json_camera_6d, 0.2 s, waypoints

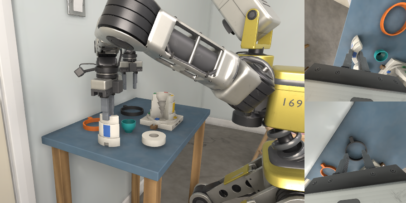R -107 -71 1050, -2 96 26, 88 -11 46, 40. L -139 43 696, -3 96 27, 29 -25 92, 18. Base. Camera 333, 4 -96 -27
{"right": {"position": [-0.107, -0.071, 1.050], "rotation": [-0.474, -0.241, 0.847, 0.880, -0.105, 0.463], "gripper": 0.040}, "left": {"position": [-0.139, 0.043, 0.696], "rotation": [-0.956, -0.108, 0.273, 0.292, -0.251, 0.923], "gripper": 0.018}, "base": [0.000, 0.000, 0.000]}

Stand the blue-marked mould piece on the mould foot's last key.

{"right": {"position": [-0.127, -0.039, 1.076], "rotation": [-0.556, -0.235, 0.797, 0.830, -0.120, 0.544], "gripper": 0.040}, "left": {"position": [-0.139, 0.043, 0.696], "rotation": [-0.956, -0.109, 0.273, 0.292, -0.250, 0.923], "gripper": 0.000}, "base": [0.000, 0.000, 0.000]}
